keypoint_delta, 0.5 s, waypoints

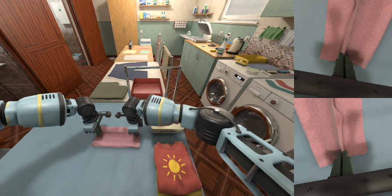R -67 518 316, 0 100 -1, 0 1 100, 2. L -280 518 323, 1 100 0, -1 0 -100, 2. Base. Head 0 39. Camera 1348, 0 63 78, 100 0 0

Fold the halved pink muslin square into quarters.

R500502492500500529500496520 L499502492500500529500496520 B500500500 E500500
